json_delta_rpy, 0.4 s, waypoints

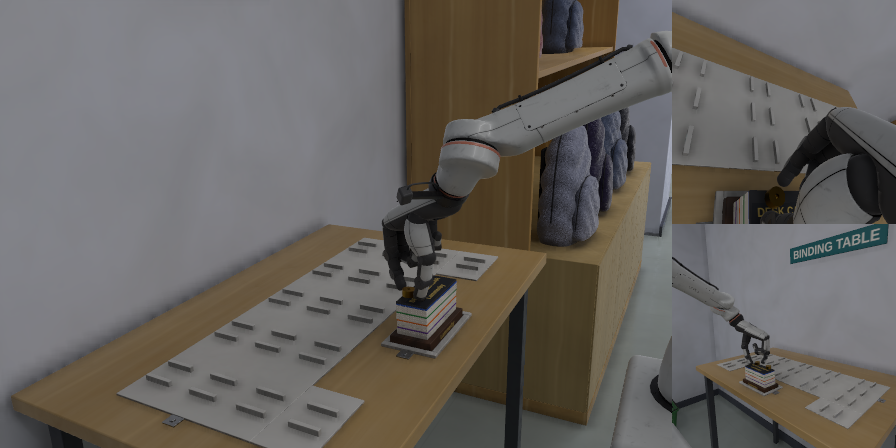R 538 64 100, -1 1 -100, 85 -53 -1, 19, tips 21 38 177, 22 94 178, 9 62 105, -14 57 94, -30 56 85. Base. Camera 137 1026 542, 47 -83 -30, -88 -48 -5

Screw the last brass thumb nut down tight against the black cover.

{"arm": {"position": {"x": 0.7, "y": -0.4, "z": 1.1}, "rotation": {"roll": 0.3, "pitch": -0.6, "yaw": 11.4}, "thumb": {"thumb_x": -0.7, "thumb_y": 0.0, "thumb_z": -0.1}, "index": {"index_x": -0.2, "index_y": 1.0, "index_z": 0.1}, "middle": {"middle_x": -0.2, "middle_y": 0.4, "middle_z": 0.4}, "ring": {"ring_x": -0.1, "ring_y": 0.2, "ring_z": 0.1}, "little": {"little_x": -0.3, "little_y": 0.1, "little_z": 0.2}}, "base": {"forward": 0.0, "left": 0.1, "turn_left": 0.0}}
